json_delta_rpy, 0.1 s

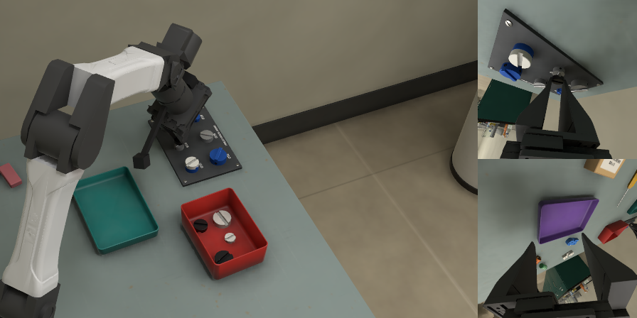R 231 -64 91, 26 53 -81, -35 83 44, 75. L 433 600 34, 41 24 -88, -51 86 0, 18. Camera 38 -350 1120, 33 59 -74, 90 -42 6

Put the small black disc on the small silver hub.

{"left": {"position": {"x": -0.3, "y": -0.3, "z": -2.9}, "rotation": {"roll": -0.2, "pitch": 0.3, "yaw": 0.1}, "grip": 0.19}}
